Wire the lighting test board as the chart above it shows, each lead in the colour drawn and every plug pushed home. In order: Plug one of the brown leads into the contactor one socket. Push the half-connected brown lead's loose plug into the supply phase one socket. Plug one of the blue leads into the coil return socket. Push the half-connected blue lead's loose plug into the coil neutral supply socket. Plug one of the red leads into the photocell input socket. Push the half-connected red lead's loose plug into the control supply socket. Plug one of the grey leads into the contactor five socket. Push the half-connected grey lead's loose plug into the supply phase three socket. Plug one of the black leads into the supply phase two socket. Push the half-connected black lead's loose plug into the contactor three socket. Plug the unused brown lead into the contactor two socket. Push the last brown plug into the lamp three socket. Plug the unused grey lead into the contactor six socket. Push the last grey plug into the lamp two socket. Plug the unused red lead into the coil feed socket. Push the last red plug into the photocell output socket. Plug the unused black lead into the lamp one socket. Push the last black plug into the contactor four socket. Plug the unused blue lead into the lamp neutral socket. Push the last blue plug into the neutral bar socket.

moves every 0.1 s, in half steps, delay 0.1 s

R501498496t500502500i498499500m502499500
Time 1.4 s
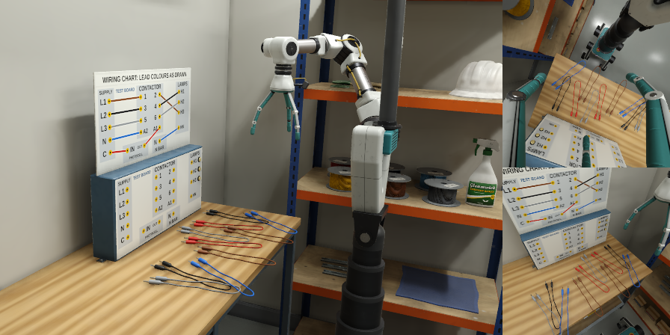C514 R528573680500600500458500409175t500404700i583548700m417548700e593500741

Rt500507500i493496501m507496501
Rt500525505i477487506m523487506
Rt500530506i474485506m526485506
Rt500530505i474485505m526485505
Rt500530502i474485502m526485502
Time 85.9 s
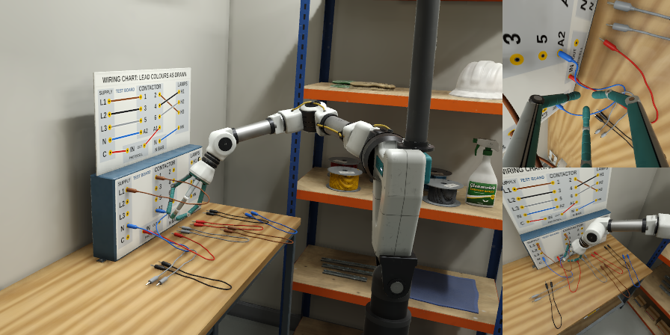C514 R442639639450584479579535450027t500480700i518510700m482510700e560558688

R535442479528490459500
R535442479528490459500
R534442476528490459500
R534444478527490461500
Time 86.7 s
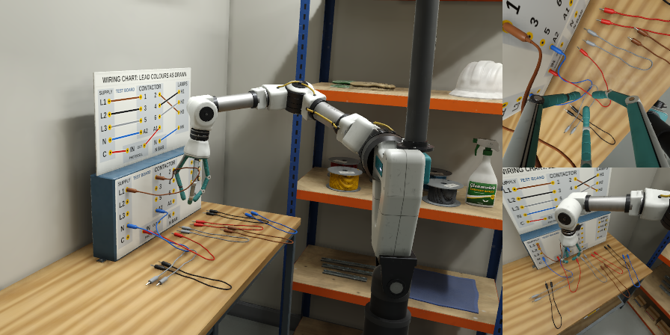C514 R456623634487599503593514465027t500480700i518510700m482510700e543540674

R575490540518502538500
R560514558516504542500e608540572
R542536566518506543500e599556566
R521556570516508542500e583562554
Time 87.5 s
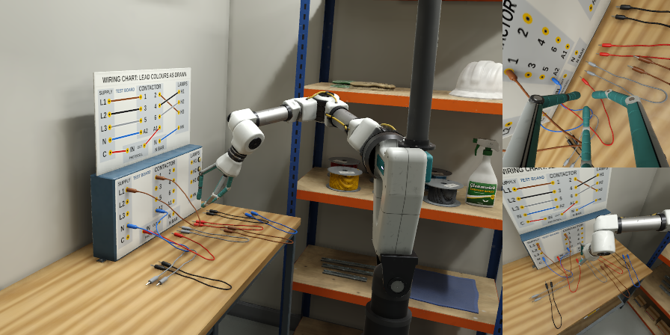C514 R463635655449583523575556466027t500480700i518510700m482510700e568552690

R421602518501510503500e417522470
R430594498502510501500
R445580486
R467552486
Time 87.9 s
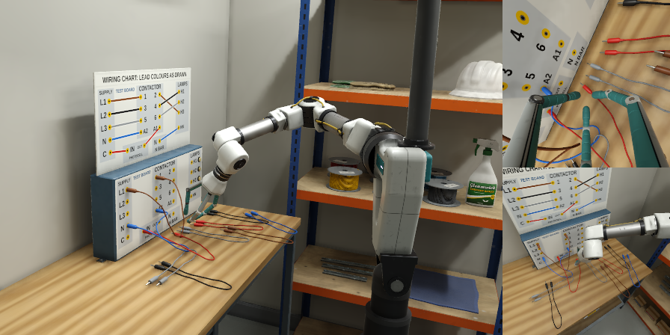C514 R451651657450582527573557462027t500480700i518510700m482510700e554555685

R484528492499502502500
hold
hold
hold
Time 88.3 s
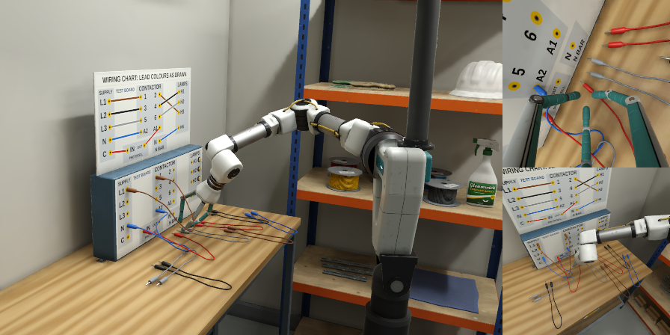C514 R448655657450582527572557461027t500480700i518510700m482510700e551556683

hold
hold
R503498499
R500498500
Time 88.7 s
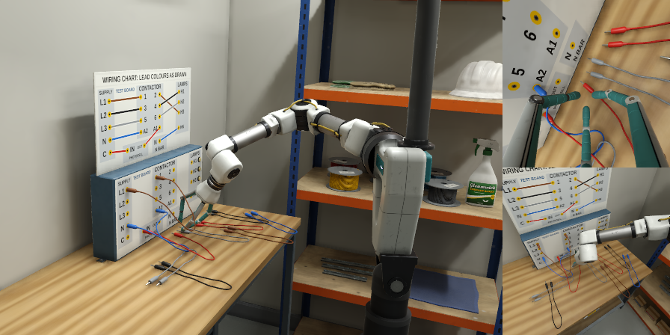C514 R448655657450582527572557461027t500480700i518510700m482510700e551556683

hold
hold
hold
hold
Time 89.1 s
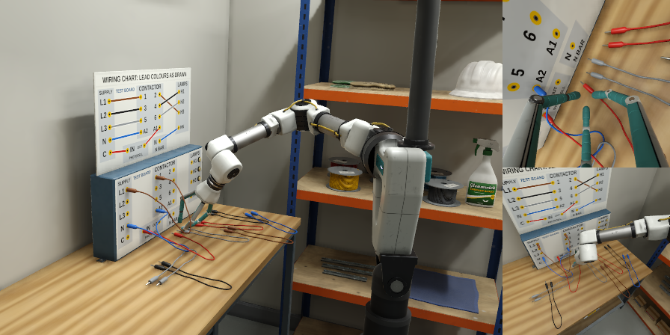C514 R448655657450582527572557461027t500480700i518510700m482510700e551557683

R503498499
hold
hold
hold
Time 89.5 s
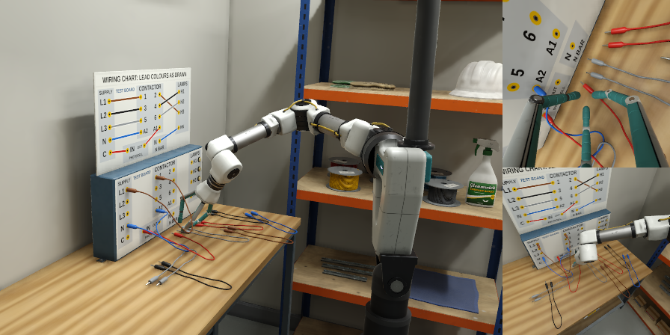C514 R448655657450582527572557461027t500480700i518510700m482510700e551557683

hold
R490512511
R478528524
R471542532
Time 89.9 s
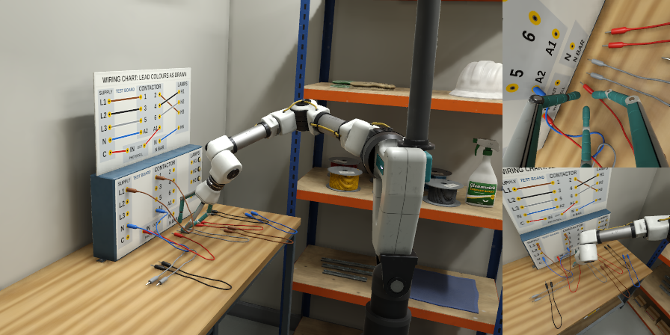C514 R447656658450582527572557461027t500480700i518510700m482510700e551557683

R474546529
R483544517
R493538508e486518493
R497524501e489510494
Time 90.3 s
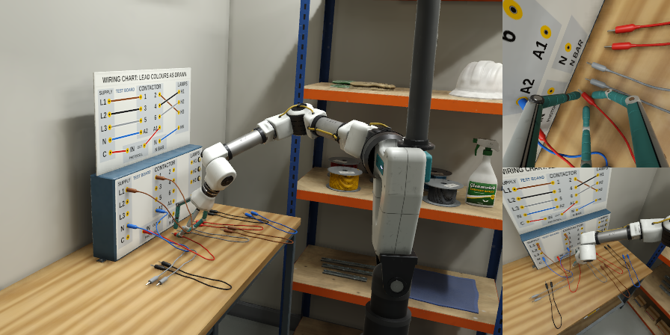C514 R443665663450582527572557461027t500480700i518510700m482510700e548561682

hold
R503506499
Ri500502500
Ri500503501m499503501
Rm499503501
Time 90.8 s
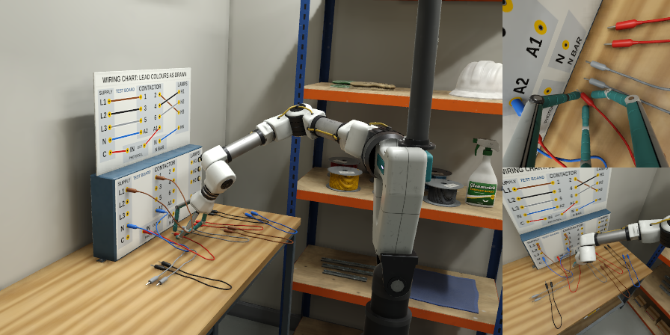C514 R443666662449582527572557461025t500480700i518508699m483508699e547561681

Ri476489490m524488490
hold
hold
Ri484497495m516498495
Ri484500495m515500495
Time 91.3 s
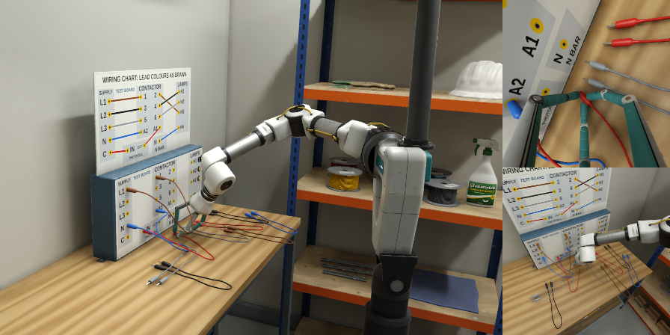C514 R443667663450582527573557461014t500479700i510501695m490500696e547561681

Rm515501495
Rm515500495
hold
hold
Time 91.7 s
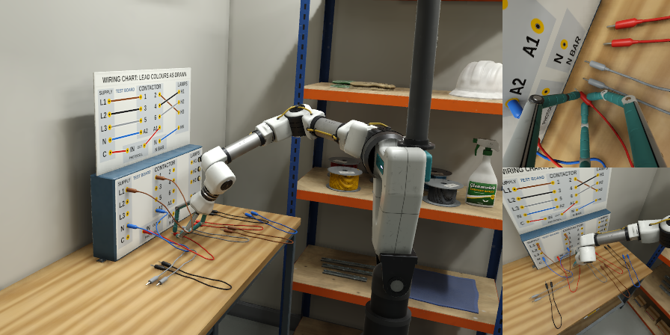C514 R443666663450582527572557461014t500480700i510502696m490502696e547561681

hold
R517470495
R535442492503500499500
R562420482510500497500
R585414472518500492500e539458516
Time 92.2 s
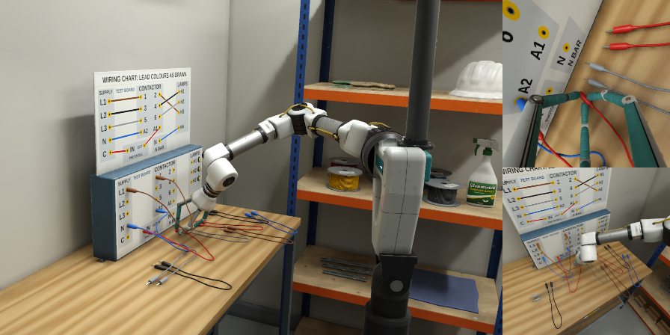C514 R446662662450582527573557462014t500480700i510502696m490502696e549560683

R601420458524500486500e523456506
R605428445530498483500e503450492
R603438427532498482500
R595444409535496481500
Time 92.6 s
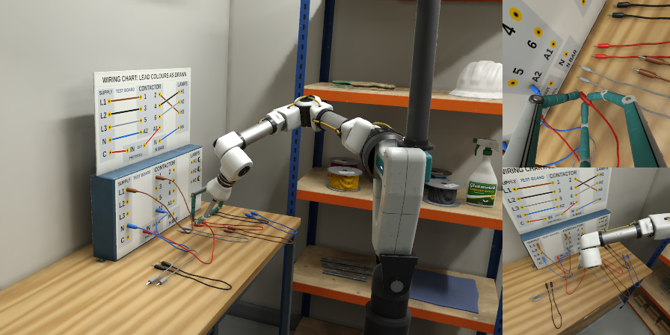C514 R461649657455581537576557470014t500480700i510502696m490502696e554553684

R577452390535496481500
R556454378535496481500
R525458367534496483500e371460376
R496460364536496483500e366464353
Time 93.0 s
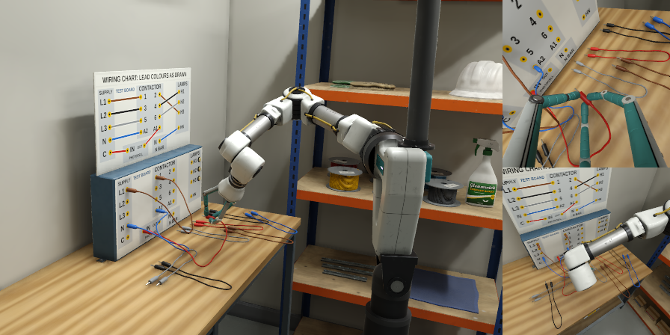C514 R474640638462576553583553484014t500480700i510502696m490502696e537544670

R465462368536496483500
R442464374534496483500
R423468384534496483500
R409474394533496485500
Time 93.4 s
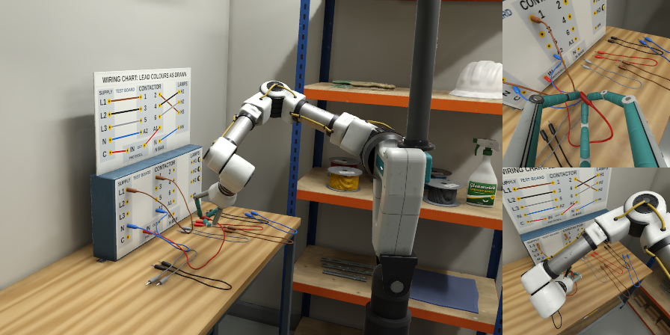C514 R468635621467569565588548494014t500480700i510502696m490502696e521541649

R397482405533496486500
R388492416533494486500
R382508433535494487500
R380526450535494487500
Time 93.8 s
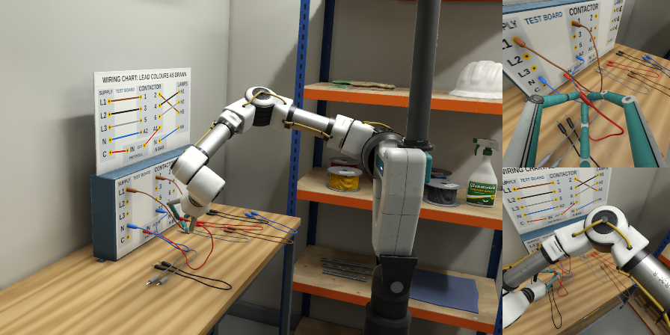C514 R452632607471558576592540504014t500480700i510502696m490502696e509544623

R384550474535494487500
R391572501535492487500
R405590527534492489500
R419596547531492490500e499640427
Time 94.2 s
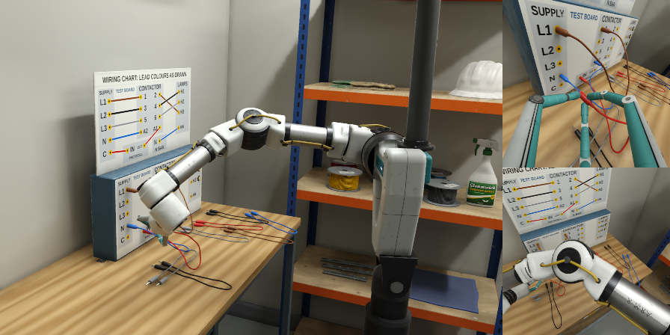C514 R431642604474543586595529514014t500480700i510502696m490502696e503563596

R441584557524494494500e504620459
R459566560514494497500
R472540547
R480518531
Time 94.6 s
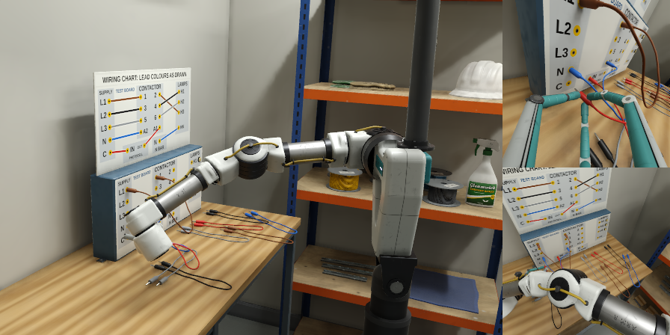C514 R423652612473535590595524519014t500480700i510502696m490502696e503577591

R486504514e502522501
R490500505e503522503
hold
R497498501
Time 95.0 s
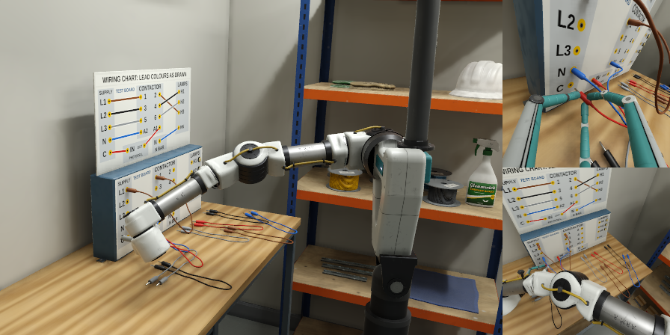C514 R420654615472535590595524520014t500480700i510502696m490502696e504581592

hold
hold
hold
R495494502499496496500
R489492507498494493500
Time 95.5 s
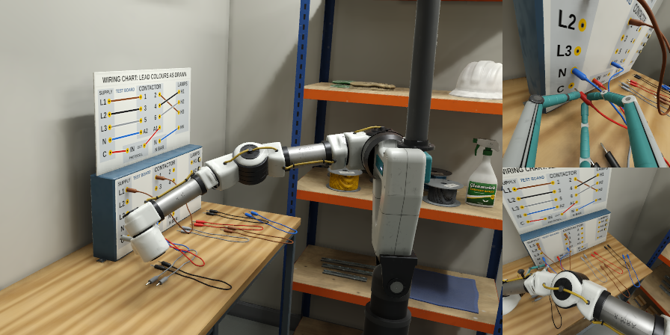C514 R420654615472535590595524520014t500480700i510502696m490502696e504581592

R484492509498494493500
R484494509498496495500
R483494506
R483494505
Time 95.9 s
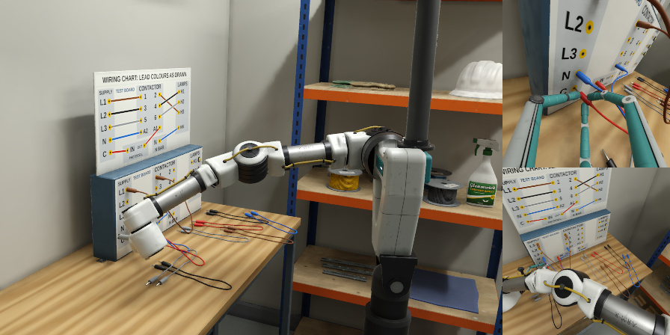C514 R417654616471537588595521523014t500480700i510503696m490502696e504581593

R482494502500498500500
R484494503
R487496502
R490496503
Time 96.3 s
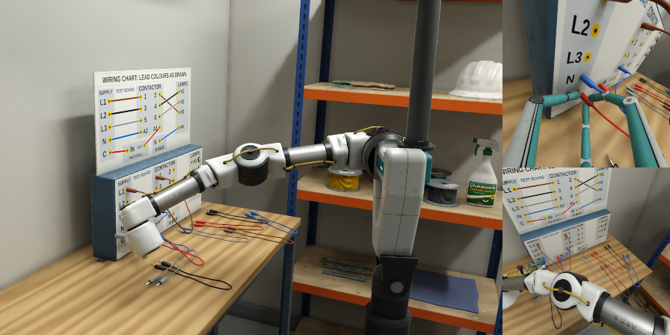C514 R414653617471537588595521523016t500480700i509507696m489506697e504582592

hold
hold
hold
hold
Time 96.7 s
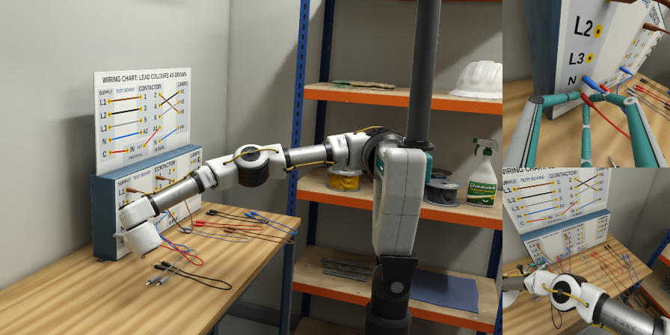C514 R413653617470537588595521523017t500480700i509507696m489506697e504583591

hold
R502496501t500499500i511504504m490506503
R506496500i513505504m489507504
R511498500i514505504m488507504
R515498499i512503502m496502501
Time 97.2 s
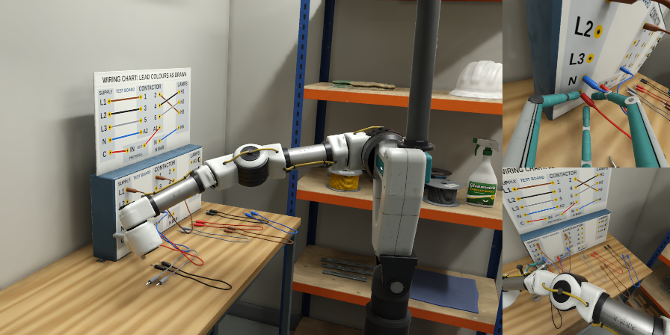C514 R413654617470537588595521524028t500479700i516510699m481511700e504582591

R520496499501502503500i510504502m501499499
R522498497501504503500m503498499
R525498496502506505500
R525500496502506507500i502501500
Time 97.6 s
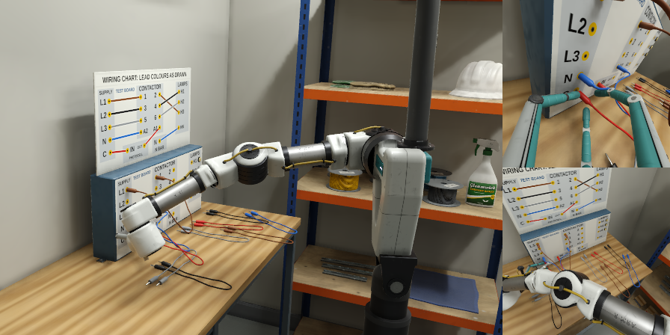C514 R416654617471536589595522522034t500479700i524513701m481511700e504581593

R518500496502504505500i500501500
R511498498i498500500
Ri498500500
Ri496499499
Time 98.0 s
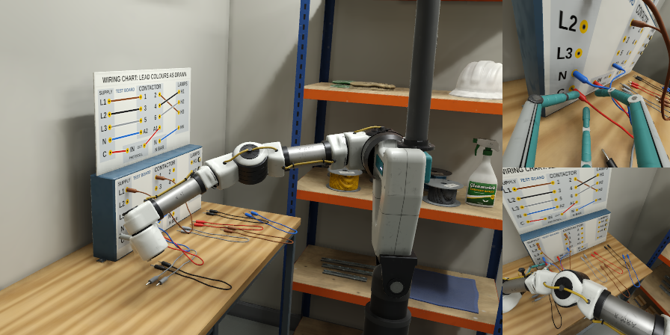C514 R418654617472534590595524521034t500478700i523513701m481511700e504581593

Ri496498499
hold
hold
hold
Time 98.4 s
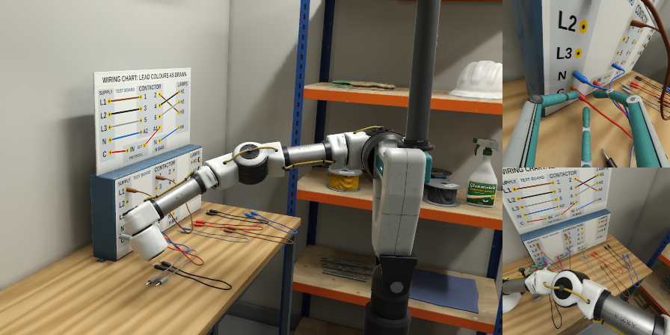C514 R418654617472534590595524521031t500478700i519511700m481511700e504581593

hold
Ri482489497m517490497
hold
Ri484491497m516491497
Ri494497498
hold
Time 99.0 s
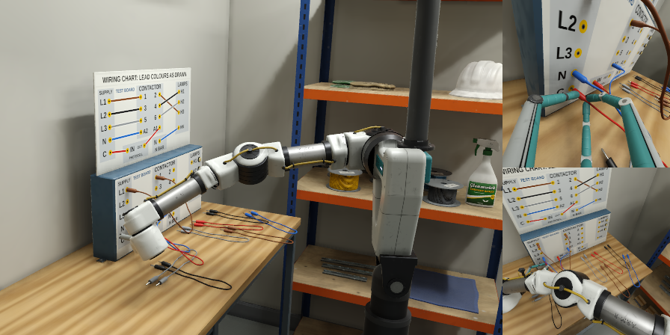C514 R419654617472534590595524521012t500477700i506503698m493504698e504581593

hold
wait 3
R493498502
R483496505
R475496506
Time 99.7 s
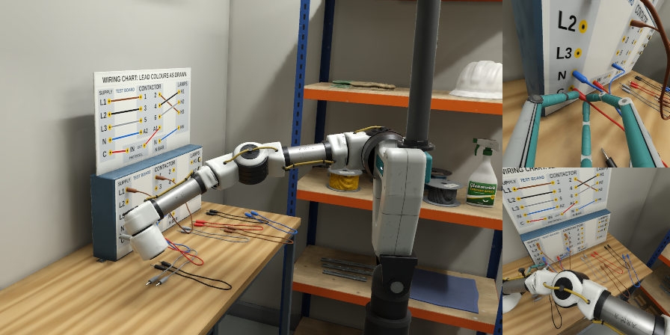C514 R418654617472534590595524521012t500478700i506503698m493504698e504582593

R472496507i493496497
R476496508i489491495m508492497
Ri485484492m512486494
Ri483479490m517479490
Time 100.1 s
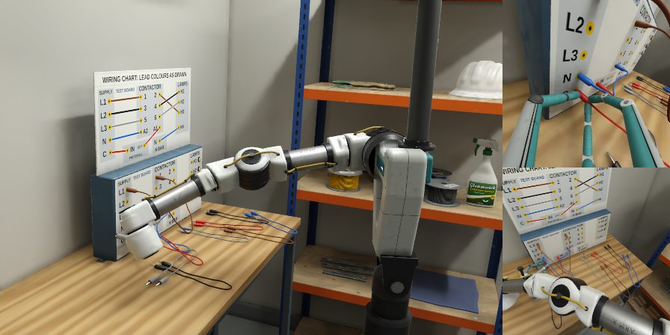C514 R415654617473535590595523520014t500479699i505508698m494508699e505585589

Ri484477489m517478489
Ri484476488m517477488
Ri485476488m517477488
R487494506
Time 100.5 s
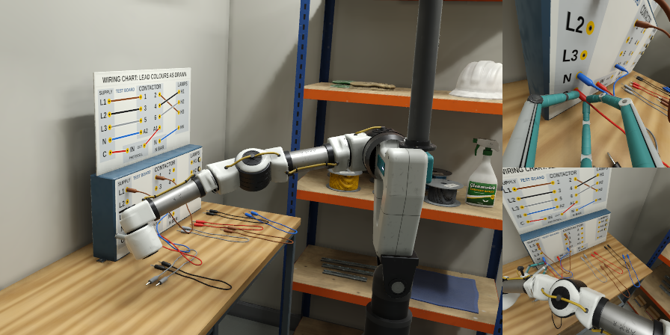C514 R416654617473535590595523520009t500477700i504502697m495502698e505585588

Ri493497499m508497498
R488494504t500505500i516510504m485510503
R494494504t500505500i518511504m483511503
R504496501i520508502m482508501
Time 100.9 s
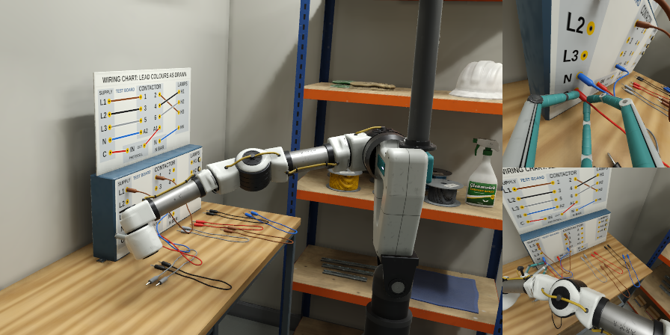C514 R415654617472535590595524520013t500479700i506507698m493506699e505585588

R516496497i513506501m495502500
R520494492i508503500m502498499
R522490487t500501499i504501500m505497500
R520480475495494502500i501500500
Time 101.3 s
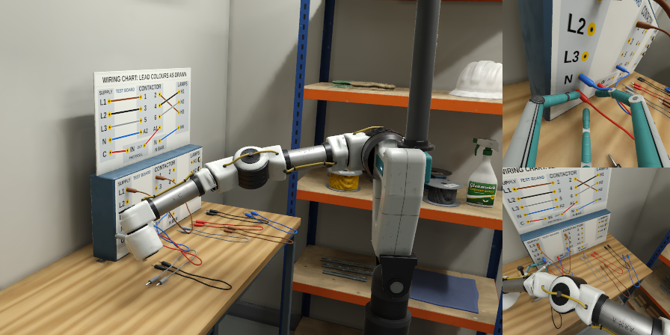C514 R415654617472534590595524521035t500480700i524514700m480511699e504583591

R519466465485482505500t500501499i499499500
R515454459478472507500i497498500
R513446460472466507500t500499500i496497500
R507444462470464506500i496497500
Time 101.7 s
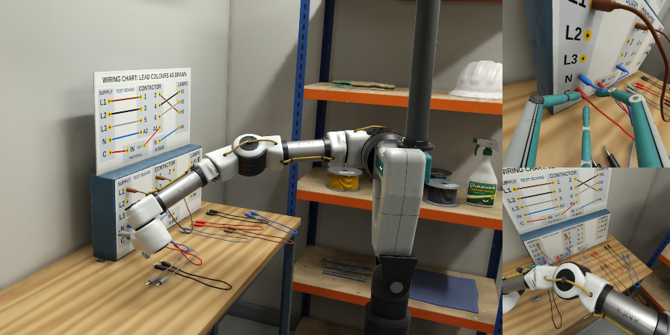C514 R417650612464539585592527527031t500481699i523513700m482510700e503574599

R502442465469462504500i497497500
R503442463470462502500i498497500
R504440459468460501500
R514454462468460499500
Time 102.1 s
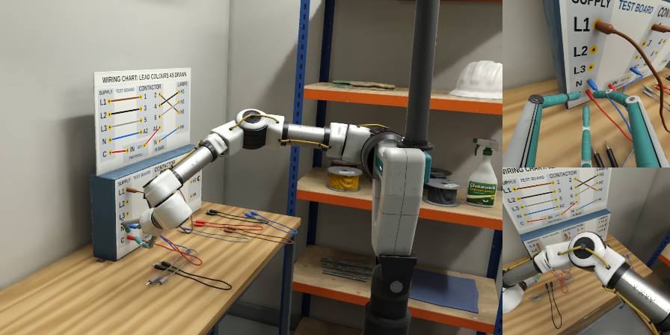C514 R416642606447551568584536540028t500480699i518510700m482510700e504558615

R525470467469460497500
R542486473470460495500
R552502481469462493500
R555512488469462493500
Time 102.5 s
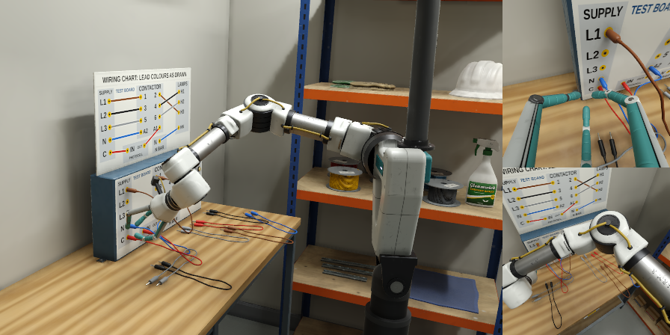C514 R419638599435561545575543551027t500480699i517510700m482510700e510549631

R558522493469462491500
R557524495470460489500e562508610
R557524495471460487500e566512605
R556524497471460485500e567516597
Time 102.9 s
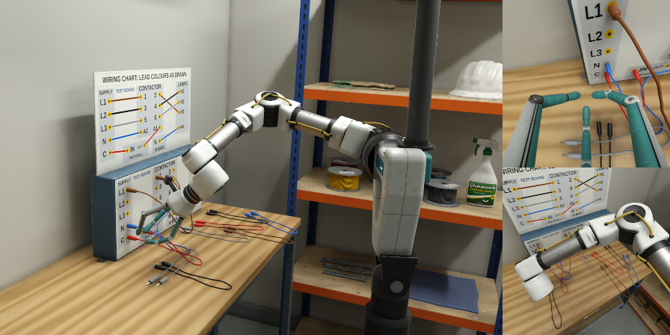C514 R427641596431570519565549558027t500480699i517510700m482510700e519549650

R555524495472460483500e569518591
R555522495473460481500e565520579
R555518490473460481500e562518570
R554512486475460480500e556524561
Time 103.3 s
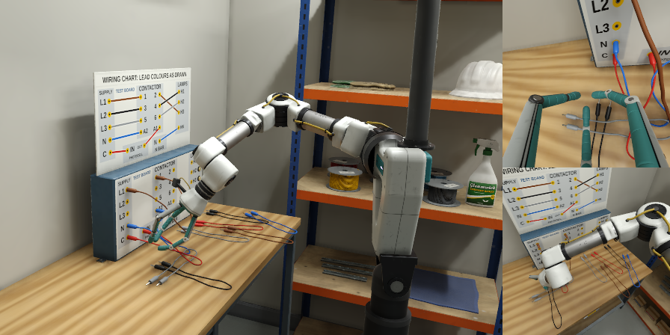C514 R436646594436577492556553564027t500480699i517510700m482510700e529551664

R551508483475460480500
R546508479476460478500
R540512472479460477500
R527520467479462477500
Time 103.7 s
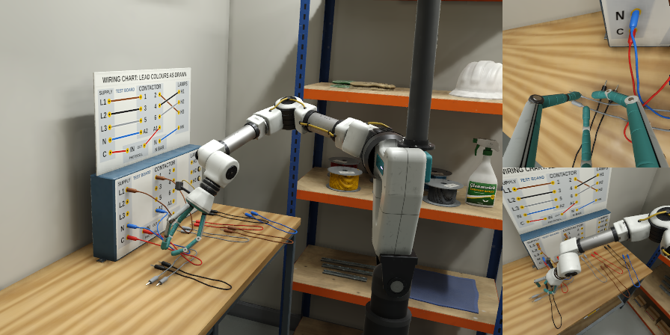C514 R447649590452581467547556568027t500480699i517510700m482510700e538557674

R511528464482464479500
R502530467485470482500
R499520474
R500510483
